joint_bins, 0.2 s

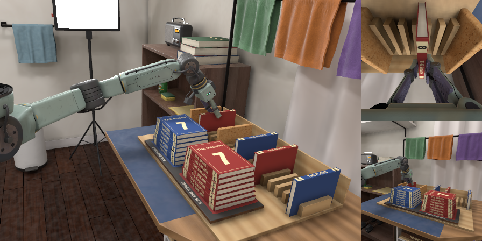R joints -48 89 70 63 -71 -73 -13, 978 202 122, 57 1 -82, 0 100 0, 15. Torso joints 603. Base. Camera 339 -748 526, 42 83 -36, 90 -43 5

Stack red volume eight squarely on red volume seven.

128 129 127 127 128 127 128 14 128 128 128 128
